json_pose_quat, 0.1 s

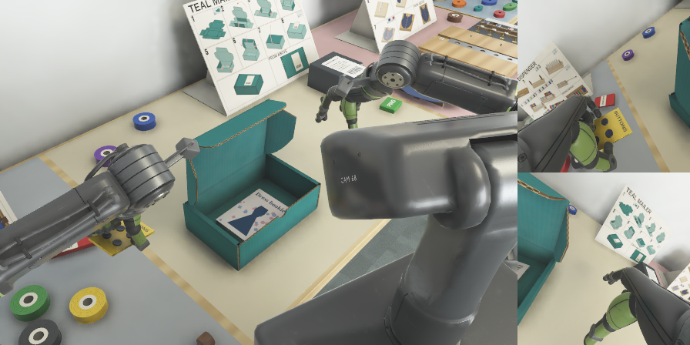R 516 -283 120, 0 0 -100, 100 6 0, 96, tips 15 -12 123, 24 105 124, 7 106 125, -10 40 66, -21 39 60. L 429 209 115, 1 0 -100, -90 -44 -1, 31, tips 16 -15 109, 16 -78 108, 6 -45 63, -10 -43 56, -22 -42 51. Base. Camera -105 245 669, 67 -36 -65, -46 -89 2
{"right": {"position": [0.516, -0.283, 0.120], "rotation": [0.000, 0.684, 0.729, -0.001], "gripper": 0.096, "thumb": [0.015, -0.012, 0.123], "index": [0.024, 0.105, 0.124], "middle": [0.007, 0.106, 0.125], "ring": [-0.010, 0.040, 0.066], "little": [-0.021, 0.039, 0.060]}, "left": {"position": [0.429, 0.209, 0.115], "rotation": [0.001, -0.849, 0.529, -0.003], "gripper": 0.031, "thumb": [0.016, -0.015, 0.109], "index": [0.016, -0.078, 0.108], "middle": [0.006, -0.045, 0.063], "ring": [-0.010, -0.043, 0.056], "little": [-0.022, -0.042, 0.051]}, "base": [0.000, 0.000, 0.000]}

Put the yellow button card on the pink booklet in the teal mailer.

{"right": {"index": [0.024, 0.106, 0.124]}, "left": {"position": [0.391, 0.166, 0.114], "rotation": [0.000, -0.835, 0.551, 0.002], "gripper": 0.016, "thumb": [0.016, -0.022, 0.107], "index": [0.017, -0.071, 0.106], "little": [-0.021, -0.041, 0.052]}}
